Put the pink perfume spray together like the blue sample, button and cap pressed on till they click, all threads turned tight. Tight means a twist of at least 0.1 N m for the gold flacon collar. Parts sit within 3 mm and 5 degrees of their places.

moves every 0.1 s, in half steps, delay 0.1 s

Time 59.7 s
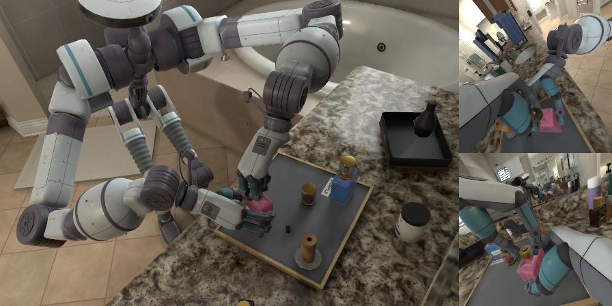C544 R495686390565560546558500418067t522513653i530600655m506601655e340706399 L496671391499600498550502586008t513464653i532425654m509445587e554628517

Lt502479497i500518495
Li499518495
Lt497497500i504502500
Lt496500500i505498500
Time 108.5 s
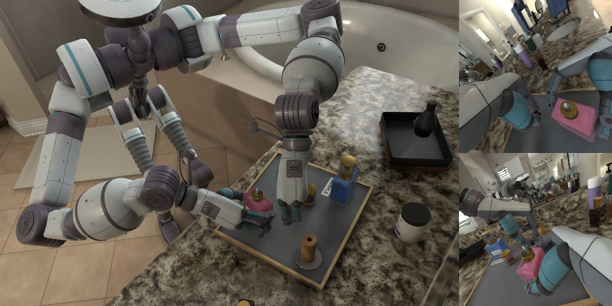C544 R495686390565560546558500419067t522513653i530600654m505600654e340705399 L514678379500600496507504600000t521457654i524429655m509446582e552624516

L470398519500518500500m500499498e493468504
L450414531502518501500e493468509
L434440542502518501500e498478514
L434486542500518500500e504496514
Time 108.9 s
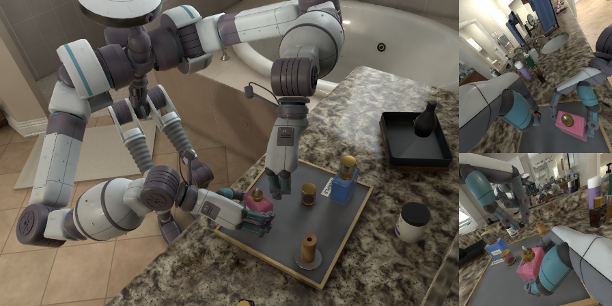C544 R495686390565560546558500419067t522513653i530600654m505600654e340705399 L508658383500600496519504598000t521457654i524429655m509445579e551618517

L445528534499516502500e509512513
L467544520501510502500
L487534509
L499518502
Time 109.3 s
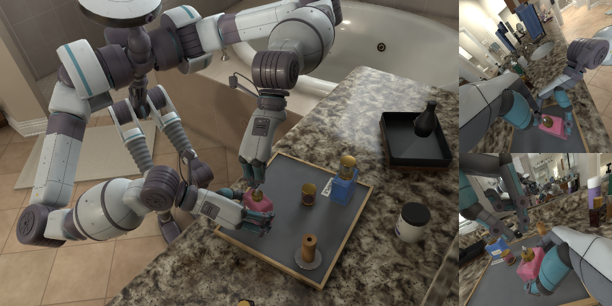C544 R495686390565560546558500419067t522513653i530600654m505600654e340706399 L496659390499600496530504595000t521457654i524429655m509445579e552618520

L500508500
hold
hold
hold
Rt500519498 L501504502
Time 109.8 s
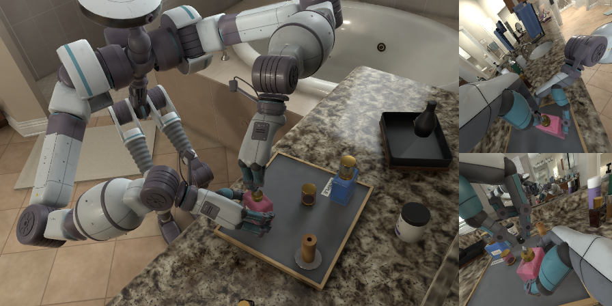C544 R495686390565560546558500419067t522513653i530600654m505600654e340706399 L496661391499600496530504595000t521457654i524429655m509445579e553619520

L501506502
L501508502501500498500
L501508502
L501508502
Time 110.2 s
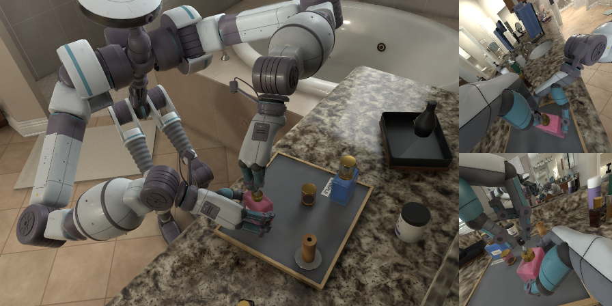C544 R495686390565560546558500419067t521513653i530600654m505600654e340706399 L496662391499600497530504595000t521457654i524429655m509445579e553620520

L502508501
L500508500
L500508500
L500508500
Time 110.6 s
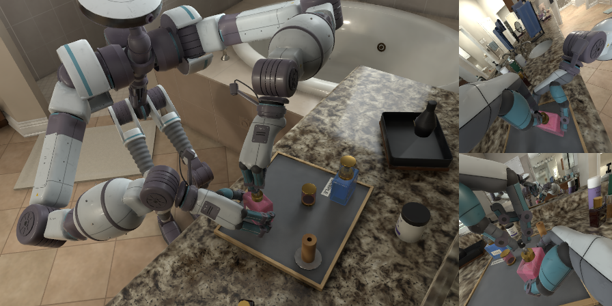C544 R495686390565560546558500419067t521513653i530600654m505600654e340706399 L496664391499600497530503595000t521457654i524429655m509445579e553620520

L500508500
L500506500
hold
hold
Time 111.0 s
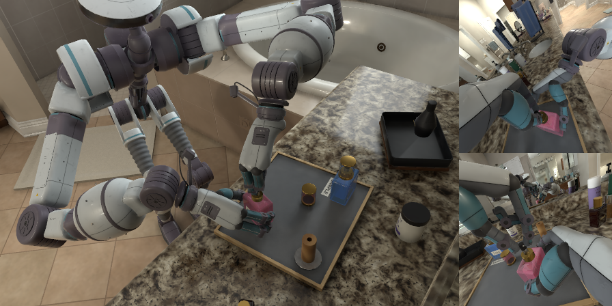C544 R495686390565560546558500419067t521513653i530600654m505600654e340706399 L496666391500600497530503595000t521457654i524429655m509445579e553621520

L500502500t501494498i501506498
L500504500t500501500i500501500
L500502500i500499500
L500500500
L501494498t500501500i500499500
L500486500i500499500
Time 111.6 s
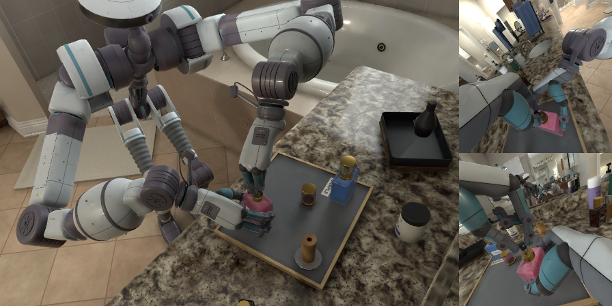C544 R495686390565560546558500419067t521513653i530600654m505600654e340706399 L496666391500600497530503595002t521459654i524427655m509445579e553621520

L502476501t500505500i499495500m500500501e496484501
L503472505t501506500i499493500m500502504
L506480514t500504500i499495500m500501508
L509492526m500500506
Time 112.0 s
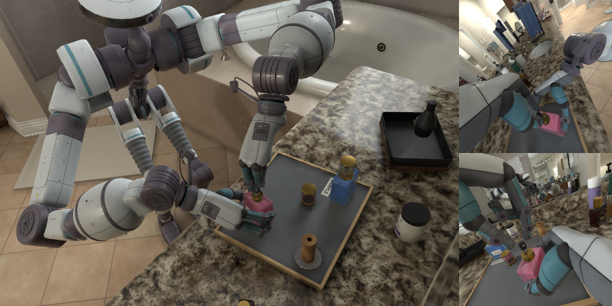C544 R495686390565560546558500419067t521513653i530600654m505600654e340706399 L497661392500600497530503595009t521463654i524423655m509446581e553619521

L511500526m500500504
L509504521m500500503
L505510512m500500503
L501514502m500500503
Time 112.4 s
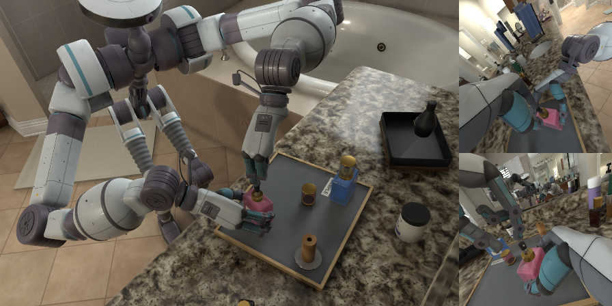C544 R495686390565560546558500419067t521513653i530600654m505600654e340706399 L498661396500600496530504595011t521465654i523420655m509446588e555620525

L501516498m500500503
L501518498m500500503
L500524500t500499499i500499500
L502530501m500499502
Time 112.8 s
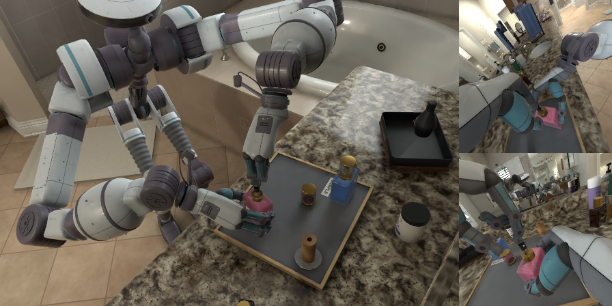C544 R495686390565560546558500419067t521513653i530600654m505601654e340706399 L498662397499600496530504595010t521465654i523422655m509446591e555621526

L502534501i499497501m500499501e501504498
Rm501493498 L502540501e501504498
Li499496501
L504540501
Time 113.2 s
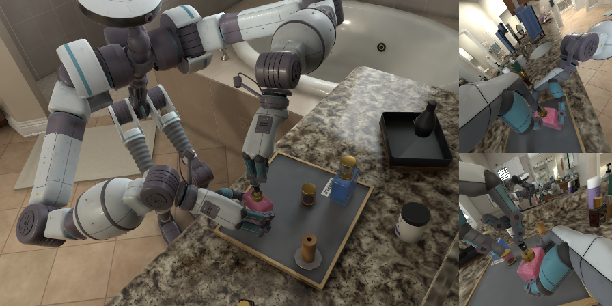C544 R495686391565561546558500418067t521514653i530600654m505601654e340705399 L498663397499600494530506595009t521464653i524423654m509446593e556621527

Li499495501
Li499495502
L502540499i499494502
L502542499
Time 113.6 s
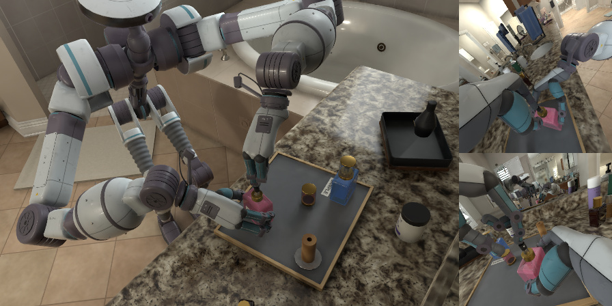C544 R495686391565560546558500418067t521514653i530601654m505601654e340706399 L498663397498600493530507595010t521463653i524422654m509445593e556621527

L502546499i499494502
L504550499
L504552499i499493503
hold
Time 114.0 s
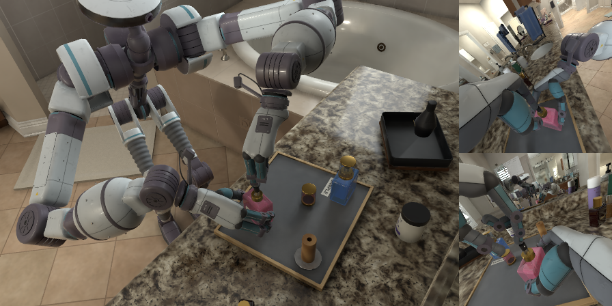C544 R495686391565560546558500418067t521514653i530601654m505601654e340706399 L498663397498600492530508595009t521463653i524422654m509445593e556622527

Li498492503
L504554499i498491502
hold
L504550499t500501500i498489502
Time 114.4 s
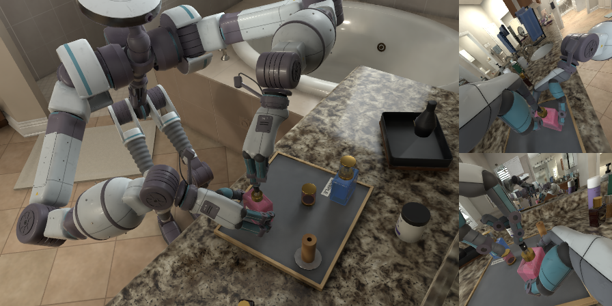C544 R495686391565561546558500418067t521514653i530601654m505602654e340706399 L498663397498600492530508595009t521463653i523422655m509445593e556622528

L503526497t500505501i498485502
L503500497t500508500i497481501
L504490495t500510500i497477500e491482487
L505482497t500511500i497476499e493482494
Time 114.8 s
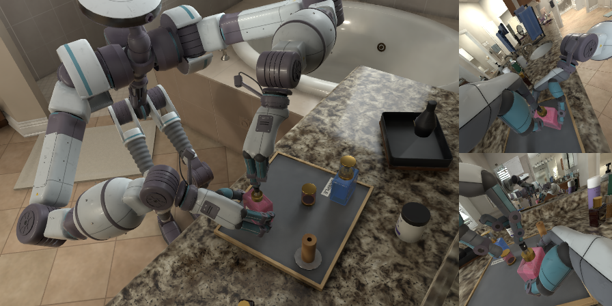C544 R495686390565560546558500418067t521514653i530601654m505601654e340706399 L498663397498600494530506595017t521468653i522415656m509445593e556622527

L522472504502498499500t500508500i500497499e496482505
L547470509502496499500i501506499
L578482512502492499500i501509500
L596500513502490501500
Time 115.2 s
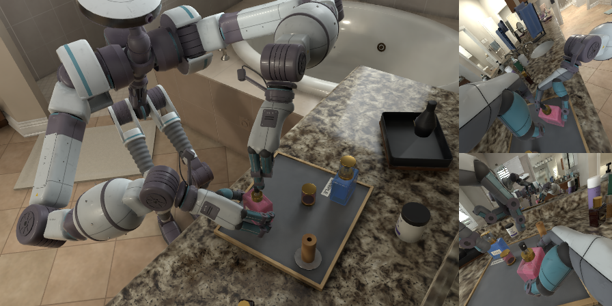C544 R495686390565560546558500418067t521513653i530600654m506601654e340706399 L503658398499600497529503596035t521478653i521400655m509445593e555619528

L602520514500488500500i500502500e516520540
L596536515500488500500e515524535
L580558512500490500500e514526533
L562574509502490501500
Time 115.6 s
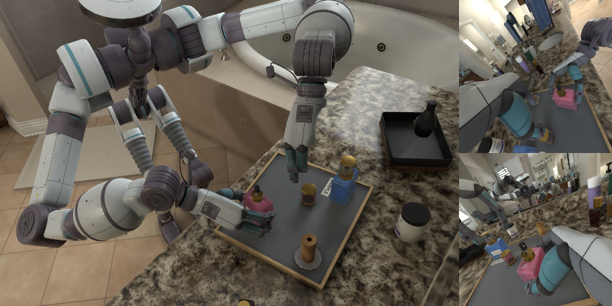C544 R495686390565560546558500419067t521513653i530600654m506601654e340705399 L523661400499600497521503598034t521479653i521404655m509445593e558623535

L536570504
L514552502
L502528501
hold
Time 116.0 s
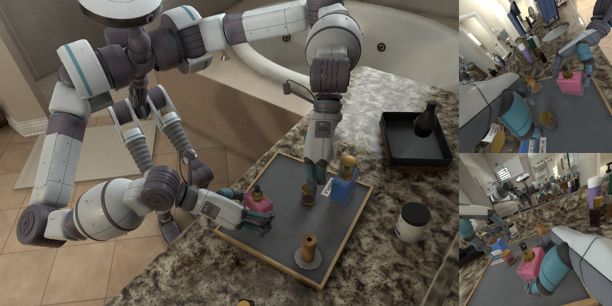C544 R495686390565560546558500419067t521513653i530600654m506601654e340705399 L532674402499600498517502599034t521479653i521405655m509445593e560629539

hold
hold
L494514500
L489532501
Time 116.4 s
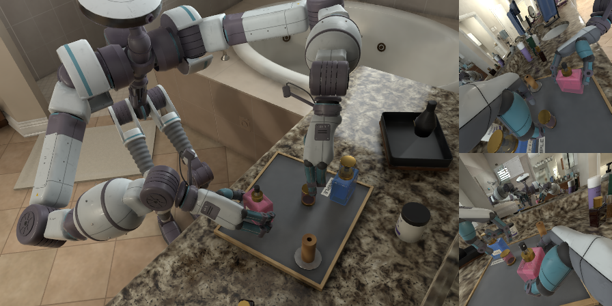C544 R495686390565560546558500419067t521513653i530600654m506601654e340705399 L532675402499600498517502599034t521479653i521405655m509445593e560629539

L489552501e503510505
L496558501e503516503
L500552500e503516503
L499540502500498500500e503516503
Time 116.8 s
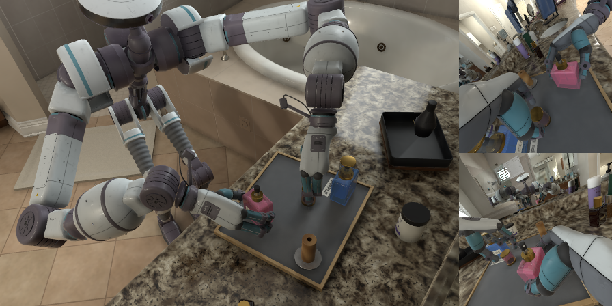C544 R495686390565560546558500419067t521513653i530600654m506601654e340705399 L530685402499600498517502599034t521479653i521405655m509445593e561632539

L500522500
L499514502
L500506500
Rt502518498m500493499
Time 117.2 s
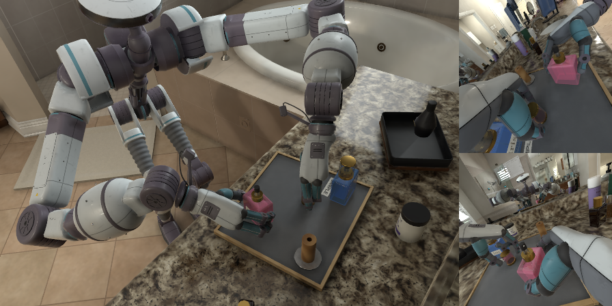C544 R495686390565560546558500419067t521513653i530600654m506601654e340705399 L530690402500600498516502599034t521479653i521405655m509445593e561634539

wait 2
Lt500497500i500504500
Lt500496500i500505500
Lt500496500i500505500
Lt500496500i500505500
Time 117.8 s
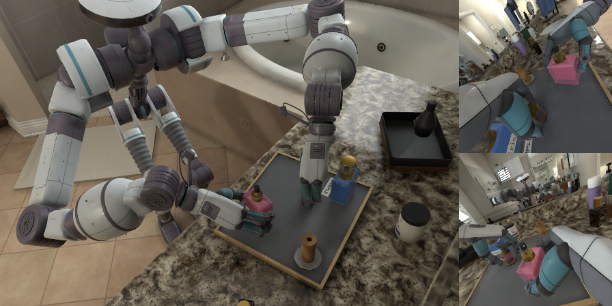C544 R495686390565560546558500419067t521513653i530600654m505601654e340705399 L530690402500600498516502599029t521476653i522408655m509445593e561634539

Lt500496500i501505500
Lt500496500i501505500
Lt500496500i501505500
Lt500496500i500505500
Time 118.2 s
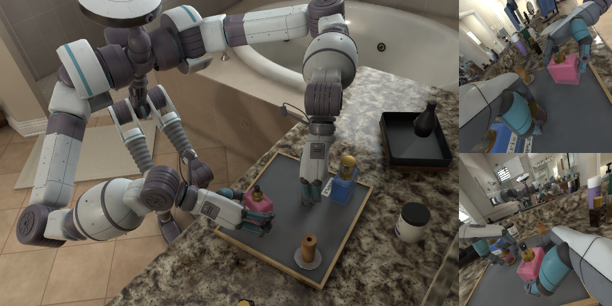C544 R495686390565560546558500419067t522513653i530600654m505601654e340705399 L530690402500600498516502599022t521472653i523414655m509445593e561634539

Lt500496500i500505500
Lt500497499i500503499
L500502500t501491498i502509498m500500497
Lt501485496i502515496m500501496
L500496500t501484496i502515496m500501496
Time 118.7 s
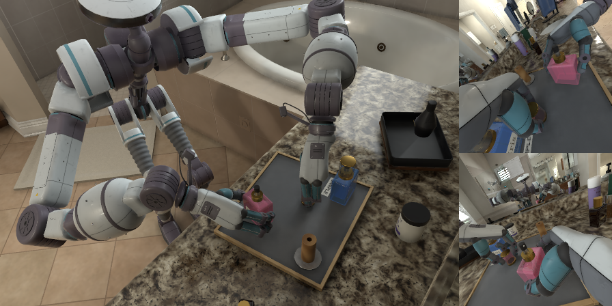C544 R495686390565560546558500419067t522513653i530600654m505601654e340705399 L530690402500600498516502599018t521469653i523417655m509445591e561634539

L500486500t501483497i502516496m500500496
L498464499500502500500m500500496
L496438499500506500500m500500496
L488416497500512500500t502484496m500500496e493468494
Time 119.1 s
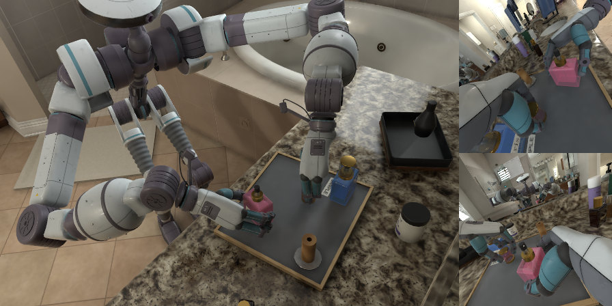C544 R495686390565560546558500419067t522513653i530600654m505601654e340705399 L530685402499600498517502599017t521468653i523417655m509446586e561634539

L477404493500518500500e490466483
L462402487500522500500m500500496e487466471
L449410483500522500500e484468460
L438420478500522500500e481466455
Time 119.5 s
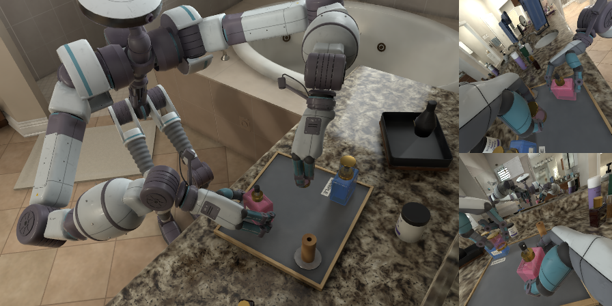C544 R495686390565560546558500419067t522513653i530600654m505601654e340706399 L524666400499600498529502596017t521468653i523417655m509446581e559627536

L424434476500522500500m500499498e479470448
L412452473500522500500e477476442
L404472471500522500500e476482439
L414500472502518501500e480496446
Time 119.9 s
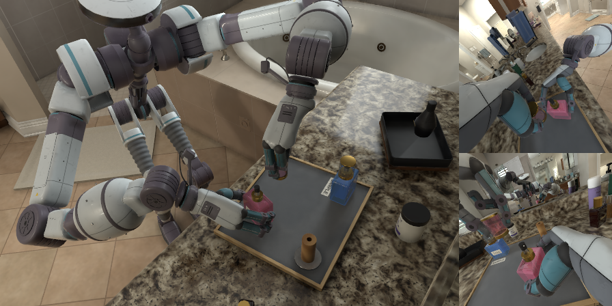C544 R495686390565560546558500419067t522513653i530600654m505601654e340705399 L508654395499600498544502590017t521468653i523417655m509445579e555621526

L438532478500512500500e488508461
L464548488499506502500e497516481
L485540496
L496522501
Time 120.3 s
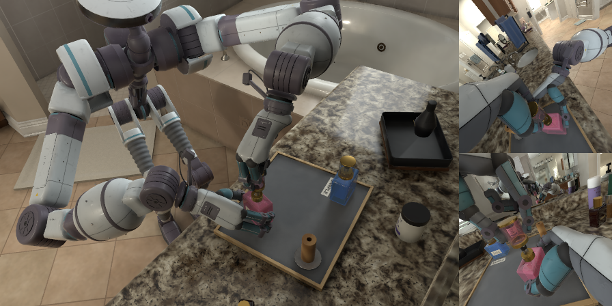C544 R495686390565560546558500419067t522513653i530600654m505601654e340705399 L496660391499600498551502586017t521468653i523417655m509445579e552622517

L499508502500500500500
hold
hold
hold
L502504501
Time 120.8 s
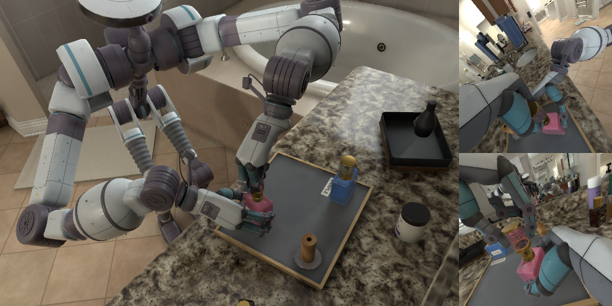C544 R495686390565560546558500419067t522513653i530600654m505601654e340705399 L496662391499600498551502586017t521468653i523417655m509445579e553623517

L502510501
L500512500
L500512500
L500510500
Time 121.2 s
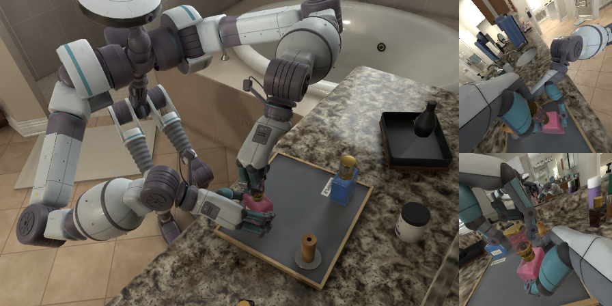C544 R495686390565560546558500419067t522513653i530600654m505601654e340705399 L496663391499600498551502586017t521468653i523417655m509445579e553624517

L500512500
L500510500
L500510500
L500510500
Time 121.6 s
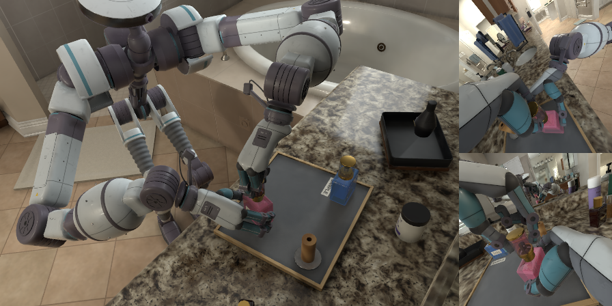C544 R495686390565560546558500419067t522513653i530600654m505601654e340705399 L496666391499600498551502586017t521468653i523417655m509445579e553625517

L500512500
L500512500
L500510500
L500510500
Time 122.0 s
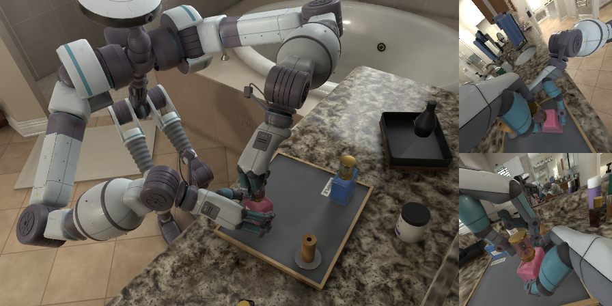C544 R495686390565560546558500419067t522513653i530600654m505601654e340705399 L496668391499600498551502586017t521468653i523417655m509445579e553626517

L500510500
L500512500
L500510500
hold
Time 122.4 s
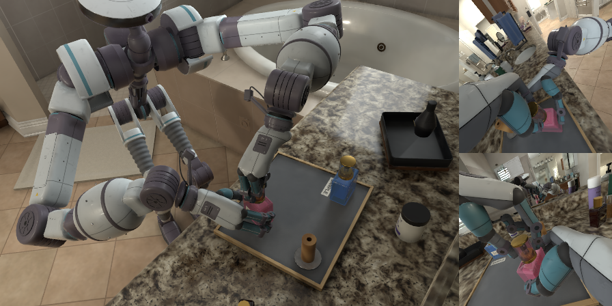C544 R495686390565560546558500419067t522513653i530600654m505601654e340705399 L496670391499600498551502586017t521468653i523417655m509445579e554627517

hold
Lt503476493i504525492
L500504500t504468489i506532488
L500508500i506533488
L500512500t504467489i505534487m500499500
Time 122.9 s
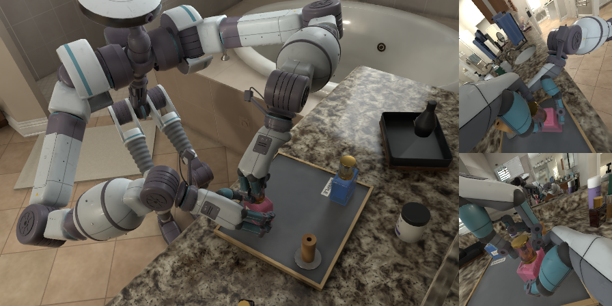C544 R495686390565560546558500419067t522513653i530600654m505601654e340705399 L496671391499600498551502586016t521467653i525417655m509445579e554628517

L500516500e500500500
L502520501
L502524501
L502528499
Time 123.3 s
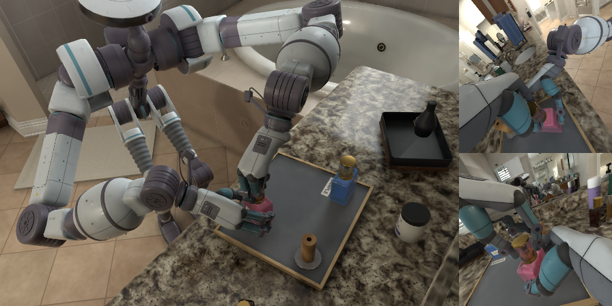C544 R495686390565560546558500418067t521513653i530600654m505601654e340705399 L496671391499600497551503586016t520467653i523417654m509444579e554627518

L502532499
L502534499
L502534499
L502534499
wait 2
Rt500509500i500494500m500496500 L502516499t502483496i503517496
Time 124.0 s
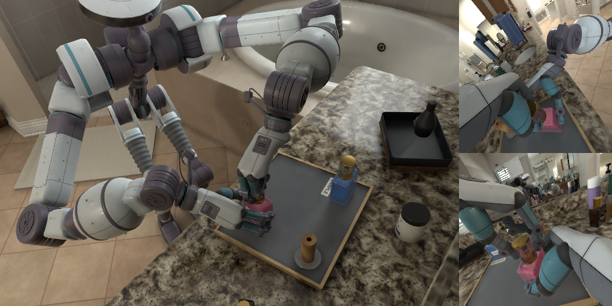C544 R495686390565560546558500418067t521514653i530600654m505601654e340705399 L496671391499600497551503586016t520467653i523418654m509444579e554628518

R501502498t500499500i500499500m500499500 L502502499t501500500i500501500
Ri500501500m500501500 L502500499t500501500i499500500
R500500500 L502498501i499500500
R500498500t499500500i500501500m500501500 L502492501t500500499i500500499
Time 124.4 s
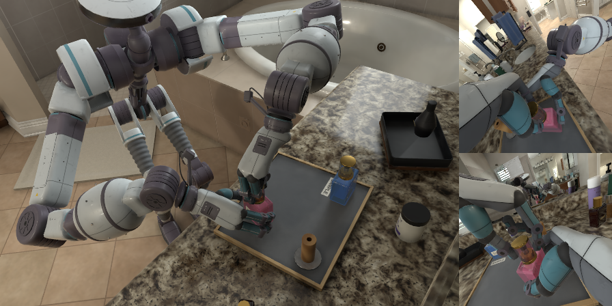C544 R495686390565560546558500418071t522511653i530602654m505602654e340706399 L496671391499600498551502586020t520470653i523416655m509444579e554628517

R499496498t500499500i500501500m500501500 L500484500i500500499e498486501
R495492496t500495500i500505500m500505500 L501464498t500504500i500496500m500500501e494478498
R491488495t500492500i500508500m500508500 L500444500t500509500i499491500m500501506e494474500
R489486495t500490500i500510500m500511500 L501432502503494505500t501511501i499488500m500502509e495474505
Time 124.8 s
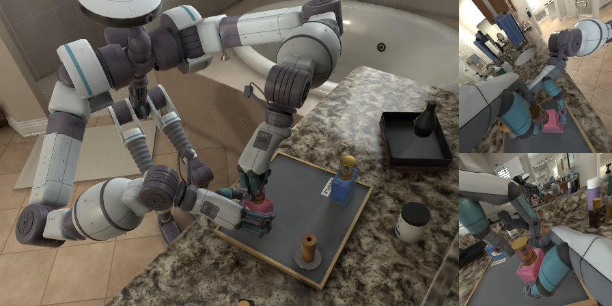C544 R494685390565560546558500418077t521508653i530605654m505606654e340705399 L497666391499600498551502586023t520472652i522413654m509444580e553625518

R488480490t500493500i500508500 L505428505503486511500i499492500m500502509e497476510
R483476487t500497500 L512442510505478518500m500500507e503484519
R478470483 L518454516507474521500t500501500e507488527
R472464480 L525468524506472523500m500500503e512494539
